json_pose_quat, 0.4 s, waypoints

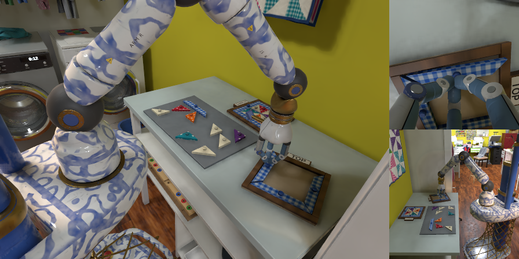R 402 -362 59, 7 0 -100, 73 -68 5, 0, tips 0 -7 147, 7 4 147, -6 4 147. Base. Camera -168 -445 520, 70 43 -57, 55 -83 4
{"arm": {"position": [0.402, -0.362, 0.059], "rotation": [0.012, 0.917, 0.398, 0.034], "gripper": 0.000, "thumb": [0.000, -0.007, 0.147], "index": [0.007, 0.004, 0.147], "middle": [-0.006, 0.004, 0.147]}, "base": [0.000, 0.000, 0.000]}

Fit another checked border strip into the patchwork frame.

{"arm": {"position": [0.407, -0.366, 0.048], "rotation": [-0.002, 0.881, 0.472, 0.029], "gripper": 0.020, "thumb": [0.000, -0.018, 0.147], "index": [0.016, 0.009, 0.147], "middle": [-0.015, 0.009, 0.147]}}
